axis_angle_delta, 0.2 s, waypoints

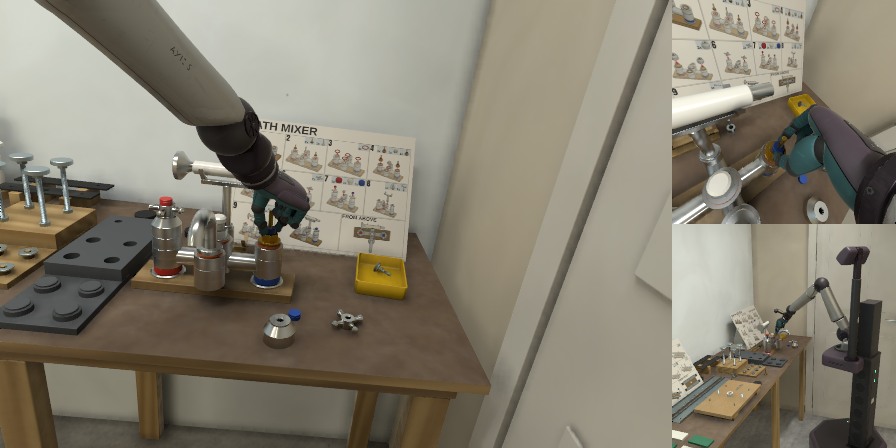R 641 -14 130, 21 23 -95, 80 -60 3, 6, tips 14 31 124, 17 60 126, 7 45 63, -10 43 56, -22 42 51. Base. Camera 35 -284 407, 90 23 -36, 29 -95 12

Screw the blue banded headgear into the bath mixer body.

position: -0.1 0.2 -0.2; rotation: -0.03 0.00 -1.00 21.1; gripper: 0.0; thumb: 0.4 1.3 -0.4; index: 0.2 -1.5 -0.5; middle: 0.0 0.0 0.0; ring: 0.0 0.0 0.0; little: 0.0 0.0 0.0
base: 0.0 0.0 0.0
